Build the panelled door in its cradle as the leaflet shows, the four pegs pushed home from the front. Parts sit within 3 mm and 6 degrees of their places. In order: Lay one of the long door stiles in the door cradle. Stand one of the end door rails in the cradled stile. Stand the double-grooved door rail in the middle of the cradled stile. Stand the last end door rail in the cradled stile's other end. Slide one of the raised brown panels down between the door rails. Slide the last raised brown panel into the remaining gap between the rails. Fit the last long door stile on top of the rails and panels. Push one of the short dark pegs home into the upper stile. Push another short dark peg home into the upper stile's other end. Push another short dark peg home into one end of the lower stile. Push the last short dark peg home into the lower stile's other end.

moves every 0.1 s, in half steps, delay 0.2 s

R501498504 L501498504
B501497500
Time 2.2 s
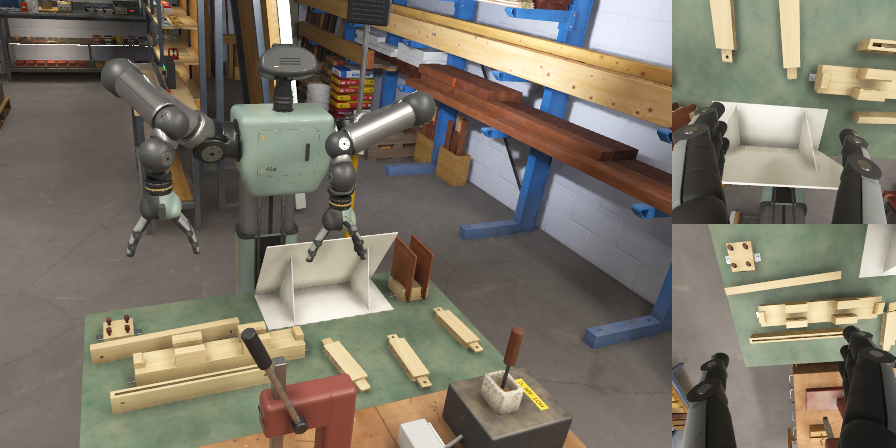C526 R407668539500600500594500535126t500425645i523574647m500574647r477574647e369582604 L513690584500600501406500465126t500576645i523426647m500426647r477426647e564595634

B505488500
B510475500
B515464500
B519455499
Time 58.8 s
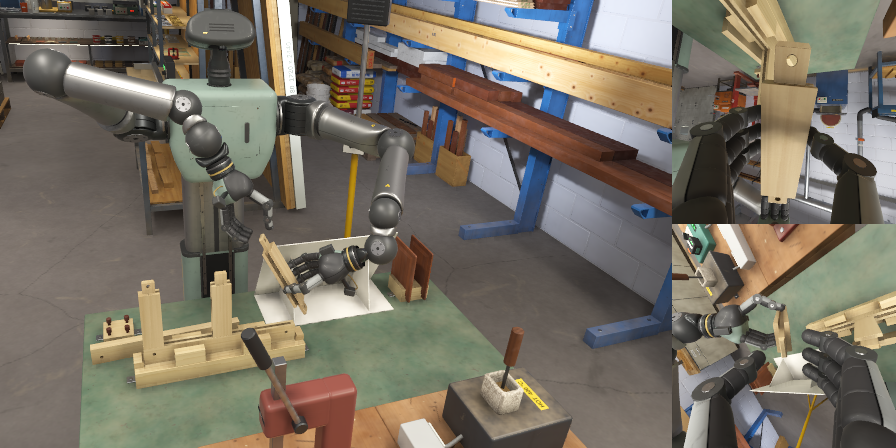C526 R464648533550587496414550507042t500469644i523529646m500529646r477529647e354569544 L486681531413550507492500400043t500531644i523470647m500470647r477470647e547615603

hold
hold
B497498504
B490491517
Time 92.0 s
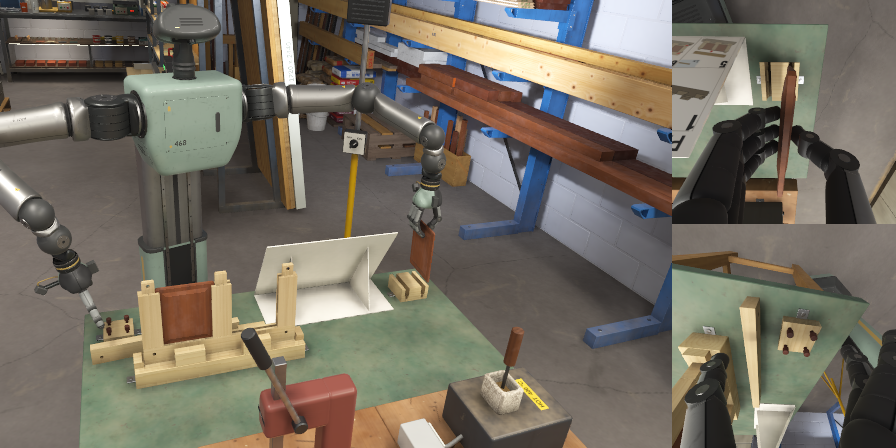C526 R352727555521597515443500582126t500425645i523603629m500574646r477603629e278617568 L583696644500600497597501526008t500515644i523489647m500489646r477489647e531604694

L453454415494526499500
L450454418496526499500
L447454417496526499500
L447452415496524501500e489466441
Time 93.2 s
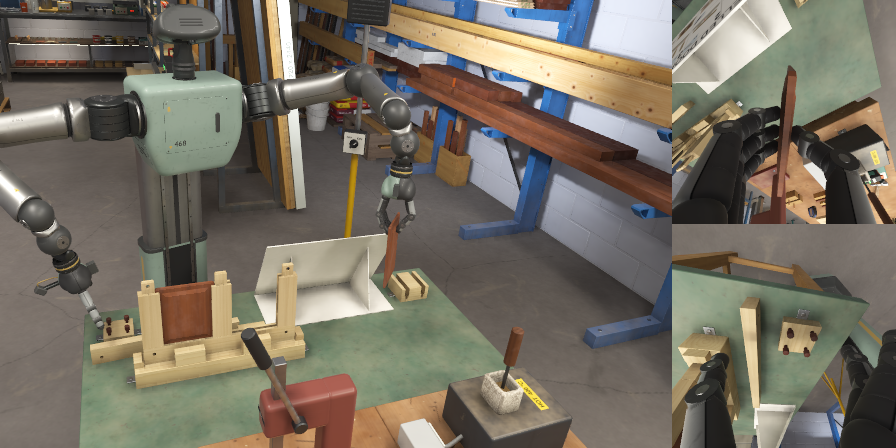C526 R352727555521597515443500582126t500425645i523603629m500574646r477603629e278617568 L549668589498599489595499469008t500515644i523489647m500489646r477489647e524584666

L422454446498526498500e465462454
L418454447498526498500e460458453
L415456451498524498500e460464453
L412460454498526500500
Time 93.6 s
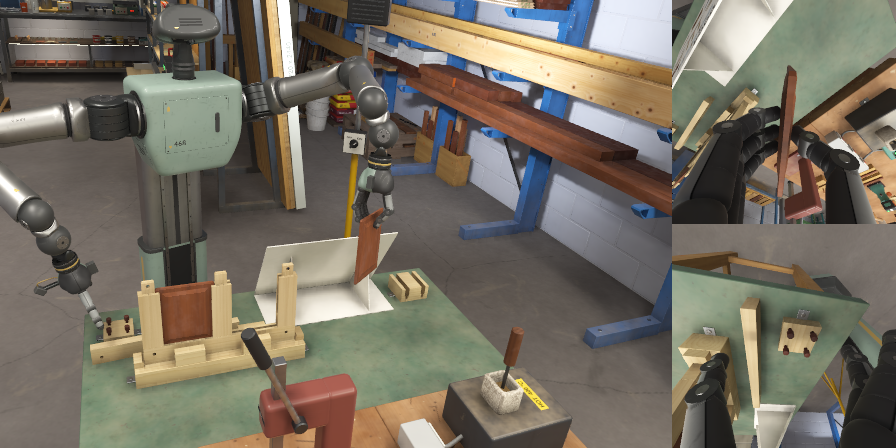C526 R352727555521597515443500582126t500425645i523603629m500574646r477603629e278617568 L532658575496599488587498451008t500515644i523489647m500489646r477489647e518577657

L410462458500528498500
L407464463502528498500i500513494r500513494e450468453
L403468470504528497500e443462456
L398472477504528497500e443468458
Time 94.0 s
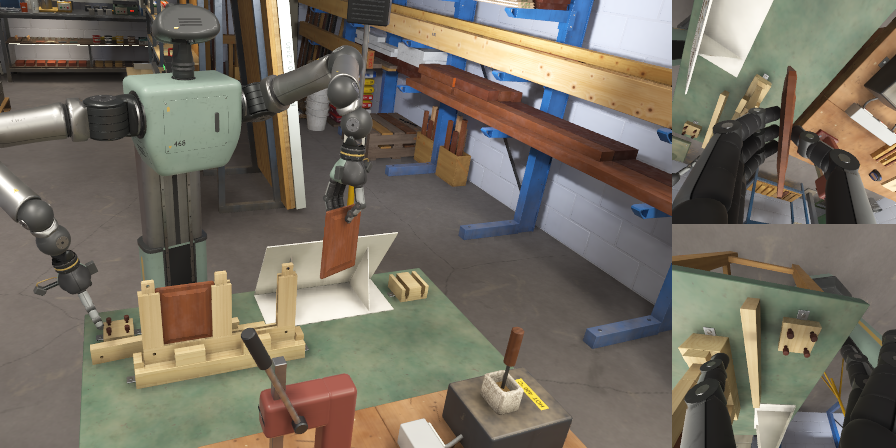C526 R351727555521597515443500582126t500425645i523603629m500574646r477603629e278617568 L513650564495599488576496435008t500515644i523489647m500489646r477489647e510570647

L397476483504528497500e445476460
L398478489505528495500
L395480492505528495500
L395484492507528497500e427476461
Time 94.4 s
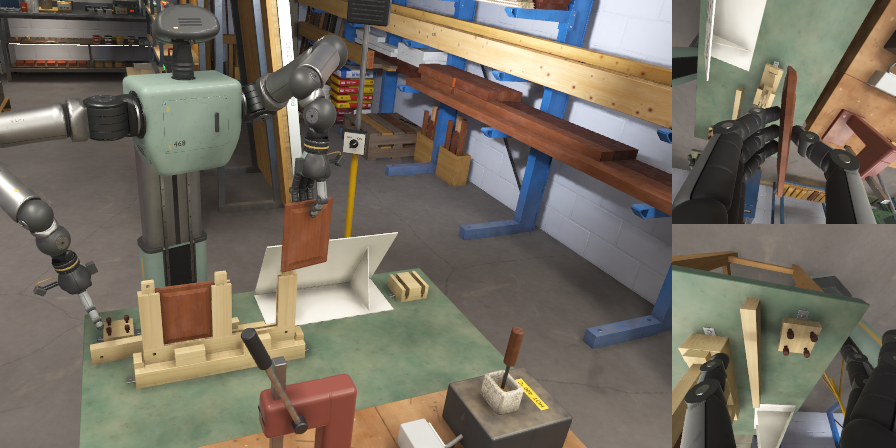C526 R351727554521597515443500582126t500425645i523603629m500574646r477603629e278617568 L491644558495600493560497420008t500515644i523489647m500489646r477489647e498563639

L403488492507528497500e422474464
L418494496505524495500e433484470
L447510500502514498500e463500477
L478522502500506500500e491512483
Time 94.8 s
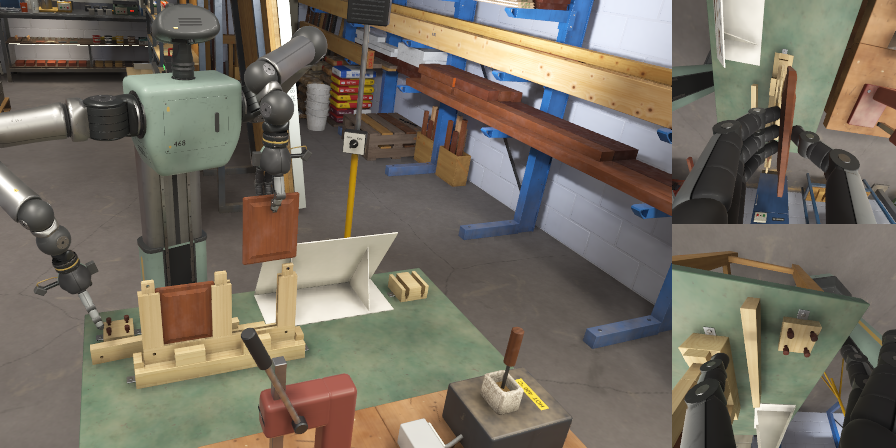C526 R351727554521597515443500582126t500425645i523603629m500574646r477603629e278617568 L468641555498600499541500409008t500515644i523489647m500489646r477489647e483558631

L499516504
hold
hold
L497496505
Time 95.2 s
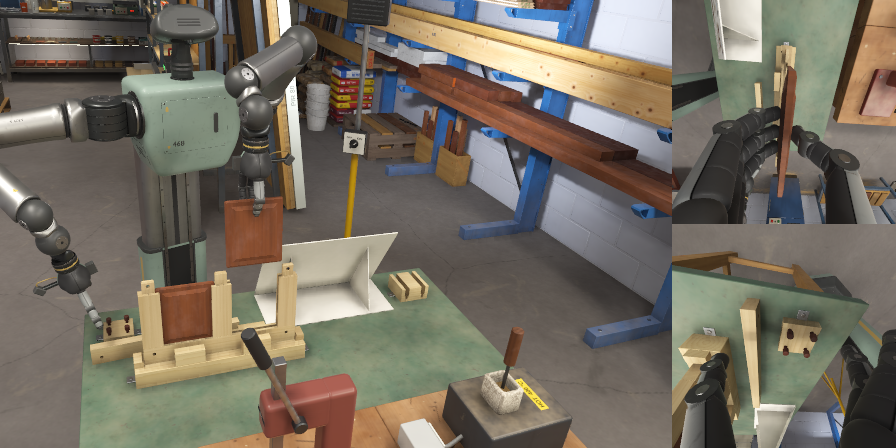C526 R351727554521597515443500582126t500425645i523603629m500574646r477603629e278617568 L461644554500600500535500406008t500515644i523489647m500489646r477489647e479558629

hold
hold
hold
L503498507500500500500
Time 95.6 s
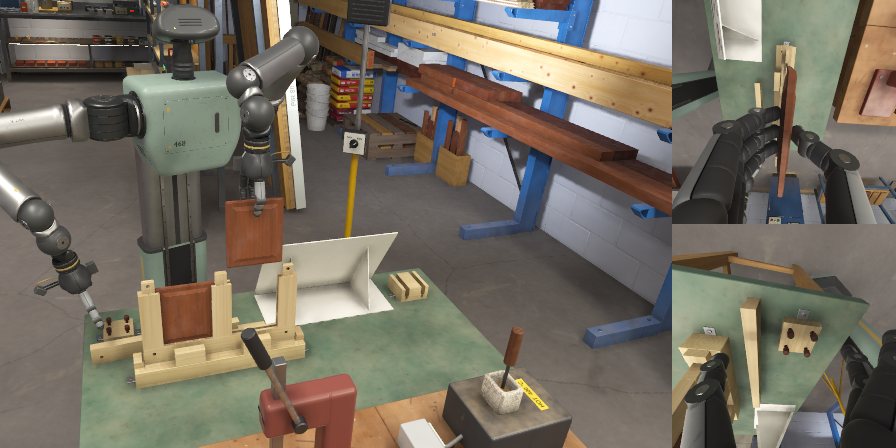C526 R351727554521597515443500582126t500425645i523603629m500574646r477603629e278617568 L461644554499600500535500406008t500515644i523489647m500489646r477489647e479558629

hold
hold
hold
hold
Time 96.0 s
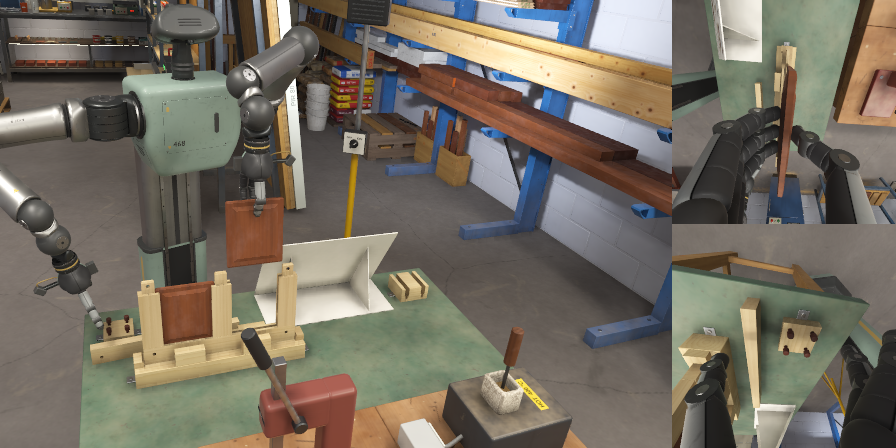C526 R351727554521597515443500582126t500425645i523603629m500574646r477603629e278617568 L461645555499600500535500406008t500515644i523489647m500489646r477489647e480558629

L501506504504500501500
L501516504507500503500
L501520504
L503520504
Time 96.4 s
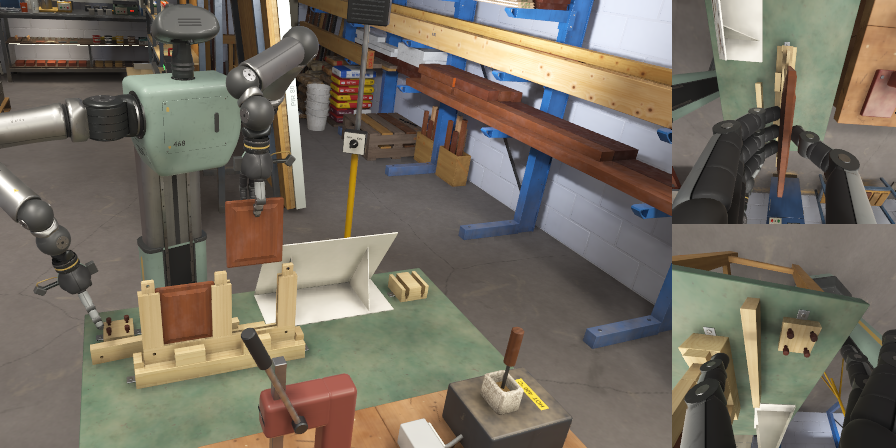C526 R351727555521597515443500582126t500425645i523603629m500574646r477603629e278617568 L461645555499600501535502406008t500515644i523489647m500489646r477489647e479559628

L501520506
L501518506
L501518504
L501522504
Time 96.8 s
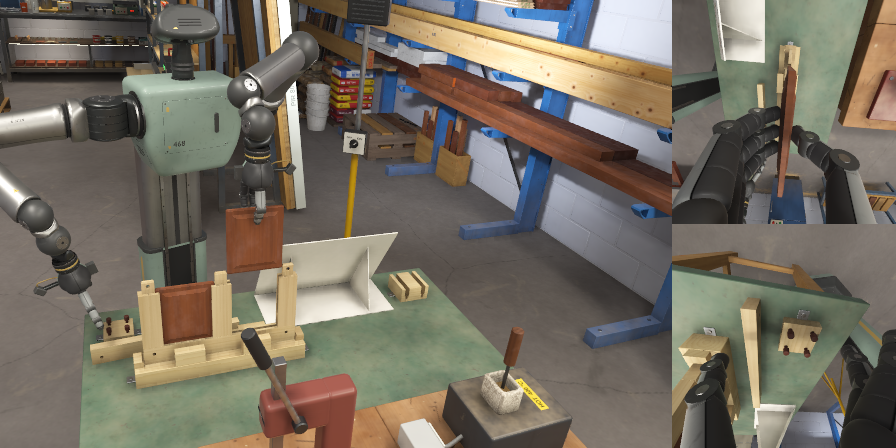C526 R351727554521597515443500582126t500425645i523603629m500574646r477603629e278617568 L461650555498600503535504406008t500515644i523489647m500489646r477489647e480561626

L499534504
L501548504
L501564504
L501574504
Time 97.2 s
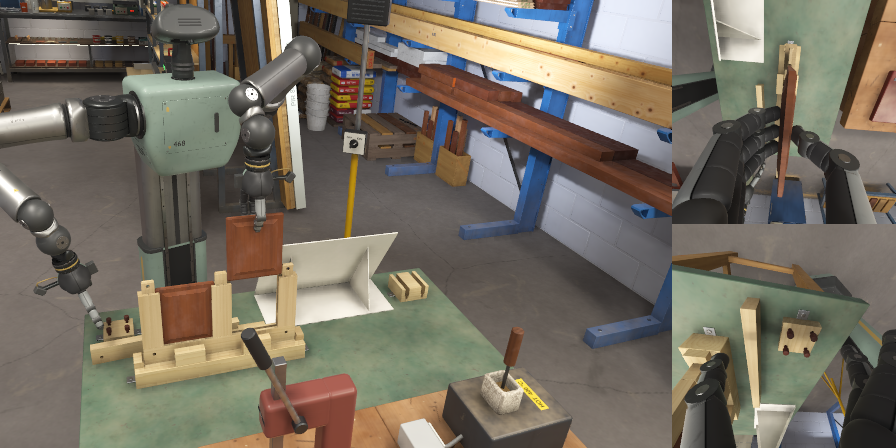C526 R351727555521597515443500582126t500425645i523603629m500574646r477603629e278617568 L461656555498600503535504406008t500515644i523489647m500489646r477489647e482564625

L501578504
L501578504
L499578504
L499576506e500542478
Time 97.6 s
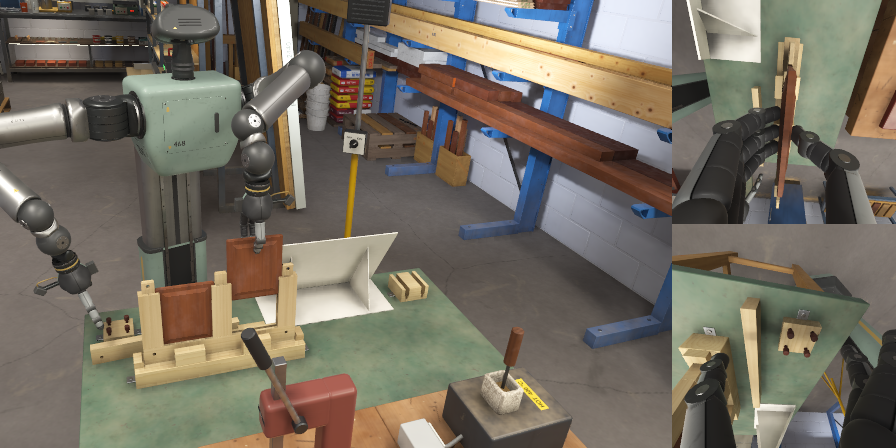C526 R351727554521597515443500582126t500425645i523603629m500574646r477603629e278617568 L461672555498600503535504406008t500515644i523489647m500489646r477489647e485573621

L501570504
L501562504
L501544504
L501526504
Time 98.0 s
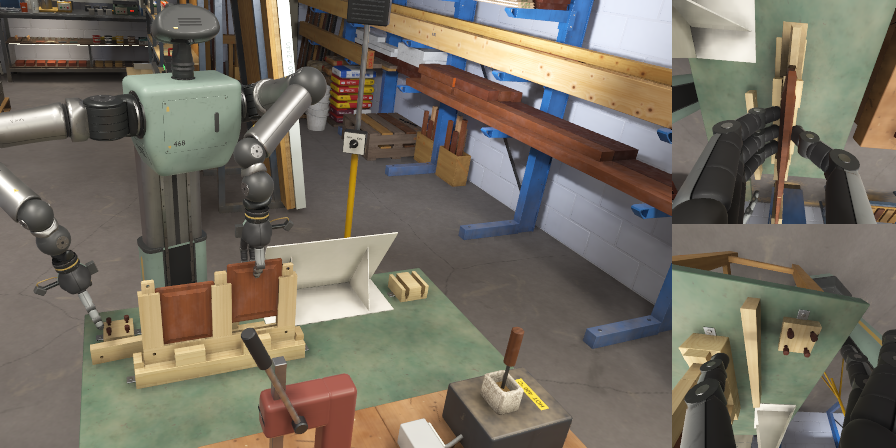C526 R351727554521597515443500582126t500425645i523603629m500574646r477603629e278617568 L461690555498600504535504406008t500515644i523489647m500489646r477489647e486583616

L501516504
L499514504
L501506504
hold
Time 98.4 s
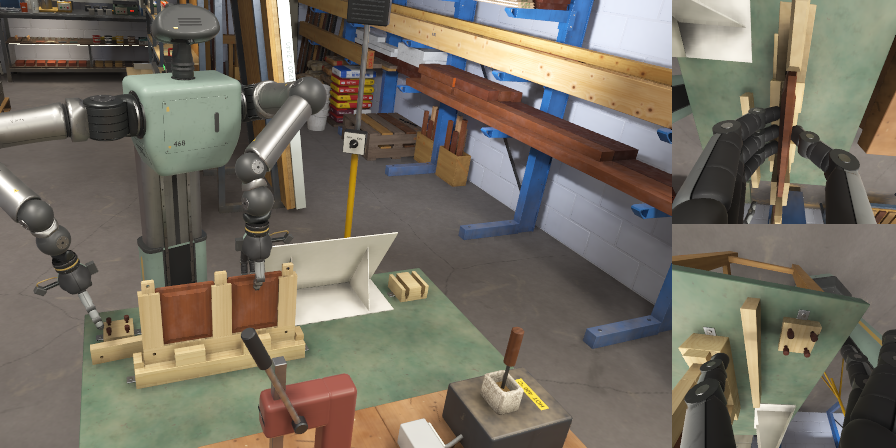C526 R351727554521597515443500582126t500425645i523603629m500574646r477603629e278617568 L461698555498600503535504406008t500515644i523489647m500489646r477489647e487588615

hold
Lt500483492i500510496m500509496r500510495
L501498504t500494498i500503499m500503499r500504499
Lt500501500i500499500m500499500r500499500
L501494504
L501480504t500501500m500499500r500499500
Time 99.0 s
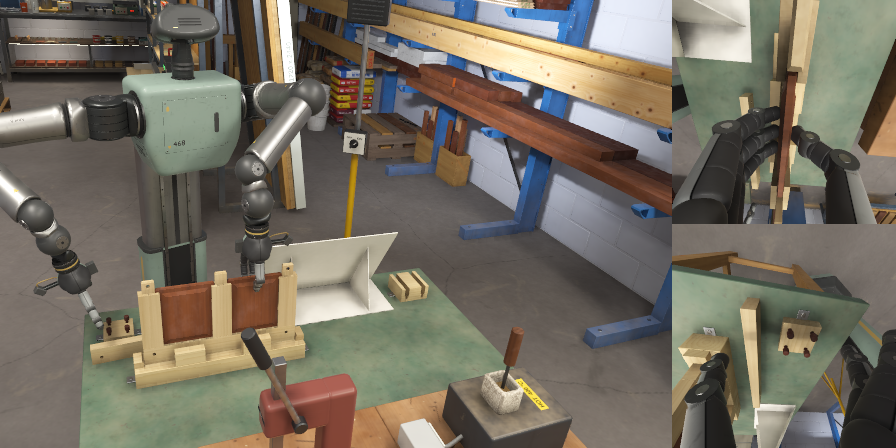C526 R351727554521597515443500582126t500425645i523603629m500574646r477603629e278617568 L461699555498600503535504406010t500515645i523488647m500488647r477488647e487589615

L501460504i500499500
L501436504t500502500i500497500m500497500r500497500
L493424507t500501500
L471434518497502505500t500505500i500494500m500495500r500494500
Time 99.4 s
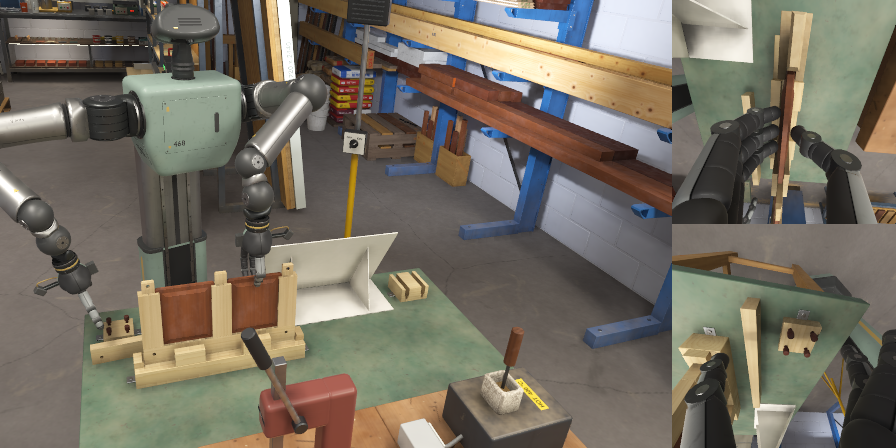C526 R351727554521597515443500582126t500425645i523603629m500574646r477603629e278617568 L461693555498600503535504406012t500517645i523487647m500487647r477487647e487586616

L445456531494502509500t500508500i500492500m500492500r500492500
L424484541490504514500t500509500i500492500m500492500r500492500e520490519
L411508548491504516500t500506500m500494500
L409528548491504516500t500502500
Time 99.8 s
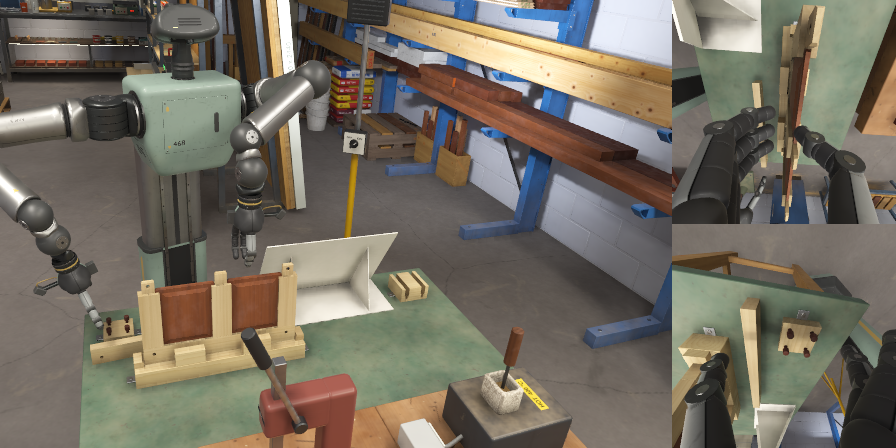C526 R351727555521597515443500582126t500425645i523603629m500574646r477603629e278617568 L453681559494600500534502406024t500522645i523480647m500480647r477480647e489578621

L413542543491502516500
L415556537491498516500
L420564530493496516500
L424570519496494513500
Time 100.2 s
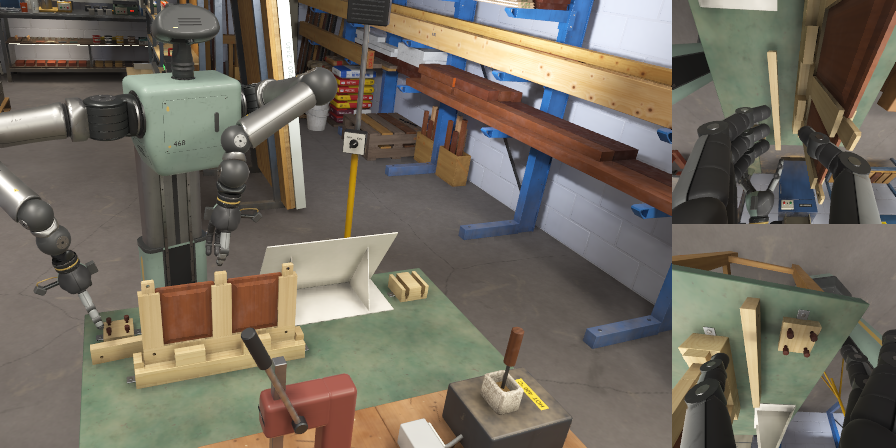C526 R351727555521597515443500582126t500425645i523603629m500574646r477603629e278617568 L433688568482598493532499405032t500526645i523476647m500476647r477476647e494582621

L427578510498494509500
L434584496497494507500e462568461
L444588486499494504500e454568462
L451590479499496504500e448572465
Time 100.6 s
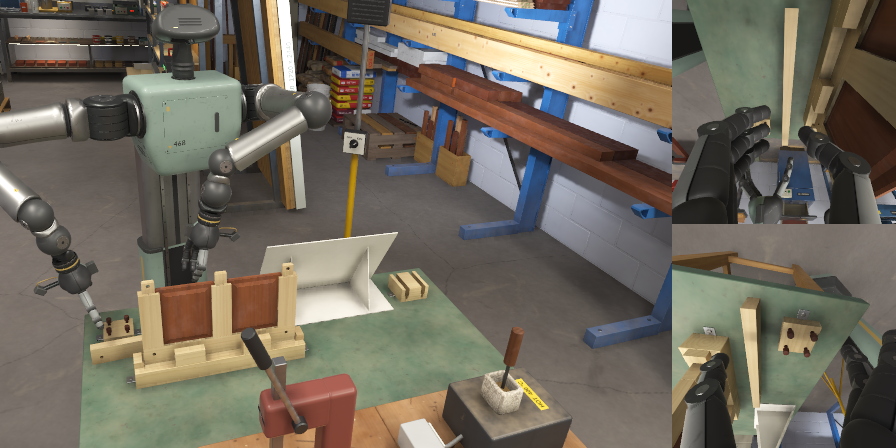C526 R351727555521597515443500582126t500425645i523603629m500574646r477603629e278617568 L416705571475596489536499407032t500526645i523476647m500476647r477476647e491597615

L456590472499496504500
L464582470
L467576476e459586488
L476556482500498500500e475580499
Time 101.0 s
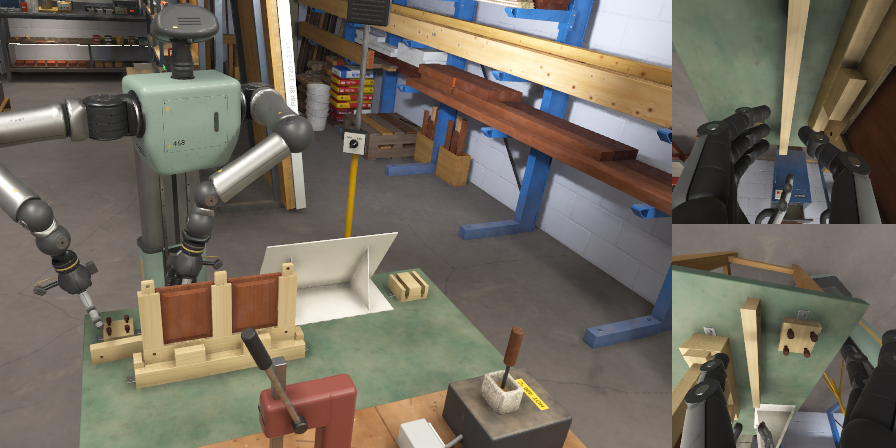C526 R351727554521597515443500582126t500425645i523603629m500574646r477603629e278617568 L405725565472595489539500408032t500526645i523476647m500476647r477476647e480612607

L486534490e487560505
L493514497498498500500
L498504500
hold
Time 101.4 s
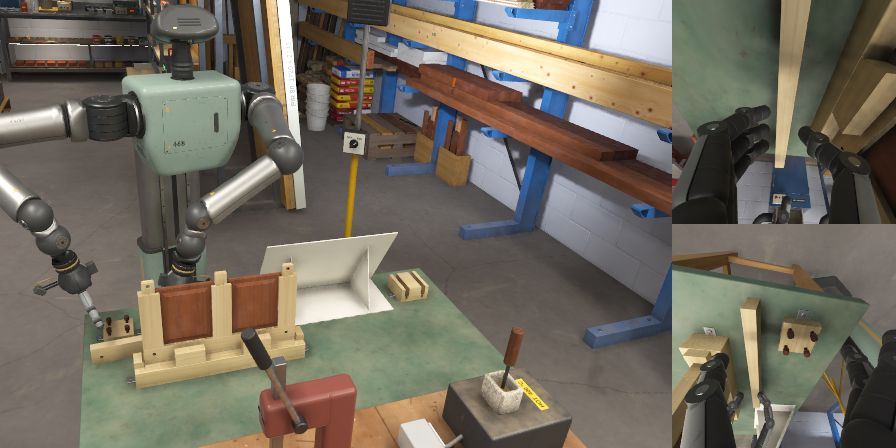C526 R351727554521597515443500582126t500425645i523603629m500574646r477603629e278617568 L401736561472595489540501408032t500526645i523476647m500476647r477476647e474628606

hold
L501512504
L501526504
L501538504500500502500e493540507
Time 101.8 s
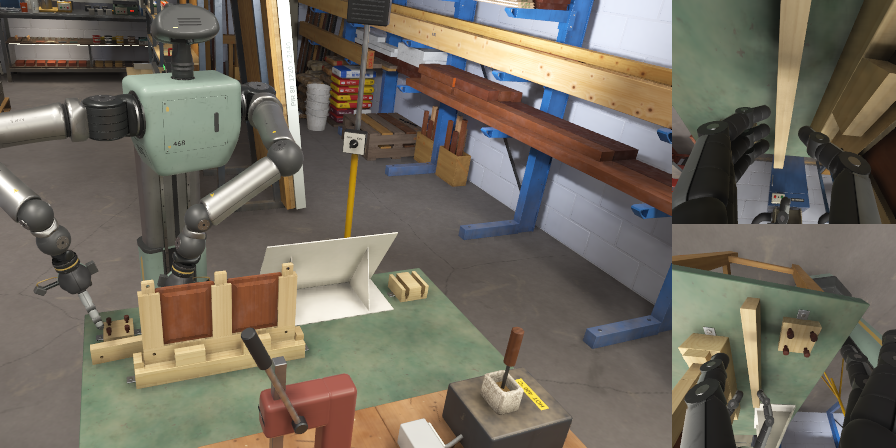C526 R351727555521597515443500582126t500425645i523603629m500574646r477603629e278617568 L400736561472595488540500408032t500526645i523476647m500476647r477476647e474629606

L502542502e494550511
L502542502e489542508
L500538502t500498500i500503500m500502500r500503500e487532507
L498526502t500495500i500506500m500506500r500506500e489524504
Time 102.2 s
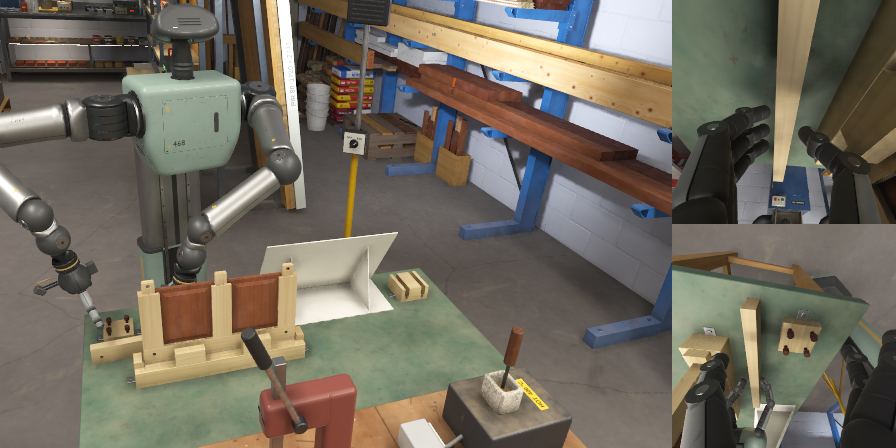C526 R351727555521597515443500582126t500425645i523603629m500574646r477603629e278617568 L401745561471595488540501408032t500526645i523476647m500476647r477476647e473637608

L501516504t500491500m500509500e493520505
L501508504t500495500i500506500m500506500r500506500
Lt500495500i500506500m500502500r500506500
Lt500496499i500503499m500503499r500503499
